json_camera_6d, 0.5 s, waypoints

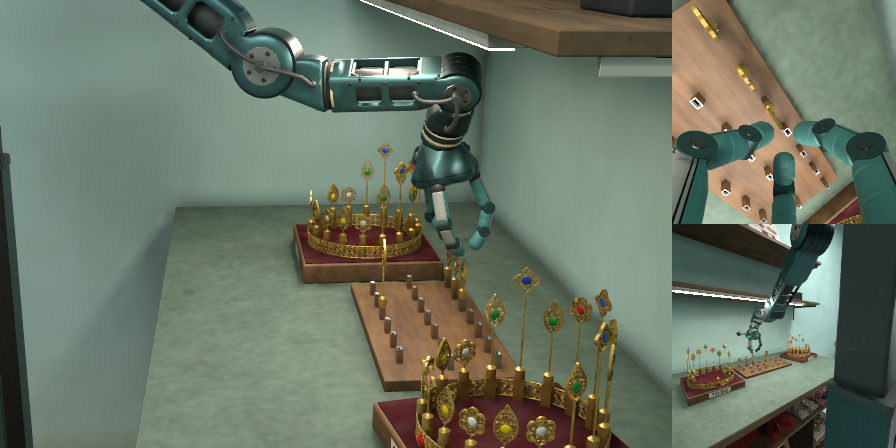R 184 28 1382, 24 96 16, 54 0 -84, 20, tips 0 -18 152, 16 9 153, -16 9 152. Base. Camera 534, 1 -96 -28
{"arm": {"position": [0.184, 0.028, 1.382], "rotation": [0.803, -0.293, 0.519, 0.543, 0.003, -0.840], "gripper": 0.020, "thumb": [0.000, -0.018, 0.152], "index": [0.016, 0.009, 0.153], "middle": [-0.016, 0.009, 0.152]}, "base": [0.000, 0.000, 0.000]}

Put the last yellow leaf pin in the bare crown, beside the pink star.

{"arm": {"position": [0.182, 0.066, 1.394], "rotation": [0.804, -0.290, 0.519, 0.543, 0.006, -0.839], "gripper": 0.008, "thumb": [0.000, -0.012, 0.152], "index": [0.009, 0.005, 0.152], "middle": [-0.013, 0.007, 0.152]}, "base": [0.000, 0.000, 0.000]}
